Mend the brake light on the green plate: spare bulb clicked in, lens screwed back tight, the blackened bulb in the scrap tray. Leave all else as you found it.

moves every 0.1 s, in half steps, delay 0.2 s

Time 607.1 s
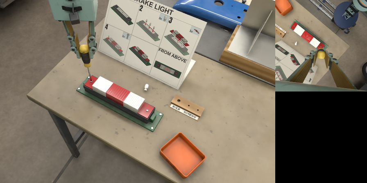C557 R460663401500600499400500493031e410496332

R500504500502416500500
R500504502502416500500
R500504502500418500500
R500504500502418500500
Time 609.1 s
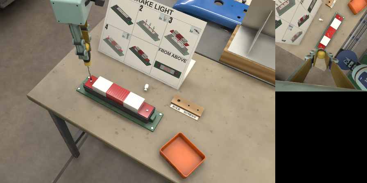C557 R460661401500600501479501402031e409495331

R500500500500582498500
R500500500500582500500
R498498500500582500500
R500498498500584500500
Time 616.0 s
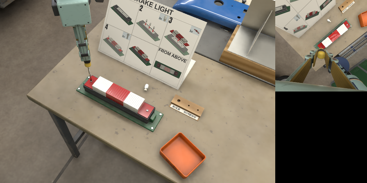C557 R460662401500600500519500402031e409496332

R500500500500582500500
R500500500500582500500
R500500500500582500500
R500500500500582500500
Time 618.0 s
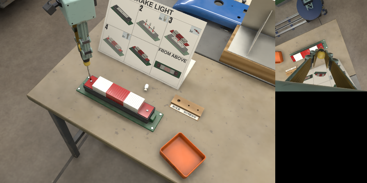C557 R460661401500600500460500592031e409496331

R500500500500582500500
R500498500500582500500
R500500500500582500500
R500500500500582500500
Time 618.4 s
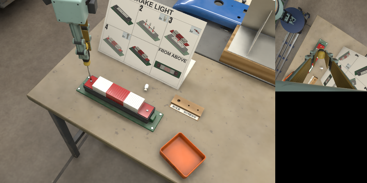C557 R460661401500600500521500598031e409496331

R500500500500582500500
R500498500500584500500
R500500500500568500500
R500500500500534500500
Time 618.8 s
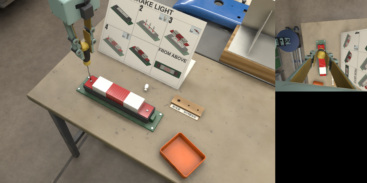C557 R460661401500600500573500568031e409496331

hold
R500498500500500500500
hold
R500500500500516500500
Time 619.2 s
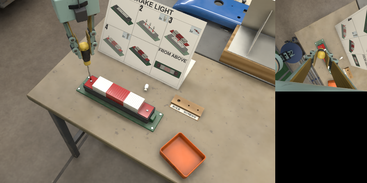C557 R460661401500600500591500542031e409496331

R502502498500548500500
R502506498500560500500
R500510500500538500500
R500512500500498500500
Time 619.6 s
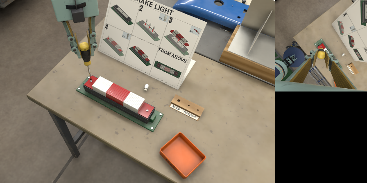C557 R460661401500600500598500521031e410496331

R500506500500454498500
R500502500500428498500
R500502502500418500500
R500502502500416500500
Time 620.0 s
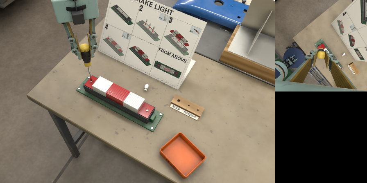C557 R460662401500600500595500532031e410496332

R500502500502414500500
R498502500502416498500
R500502502500416500500
R500502502500416500500
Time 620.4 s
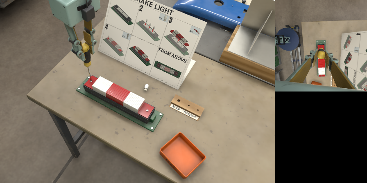C557 R460662401500600500558500581031e410496332

R500502502500416500500
R498502500502416500500
R500502502500416500500
R500502500502416500500
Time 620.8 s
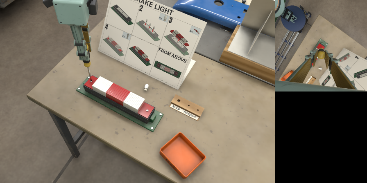C557 R460662401500600500500500600031e410496332

R500502498502416500500
R500502500502416500500
R500502502500418500500
R498502502500418500500
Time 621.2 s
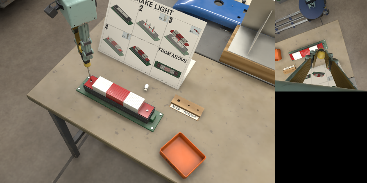C557 R460662401500600500441500581031e410496332

R498502500502416500500
R500502500502416500500
R500502500502416500500
R500502500500418500500
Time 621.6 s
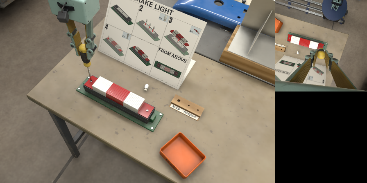C557 R460662401500600499405500532031e410496332

R500502500500418500500
R500502500502416500500
R500502500502416500500
R500502500500418500500
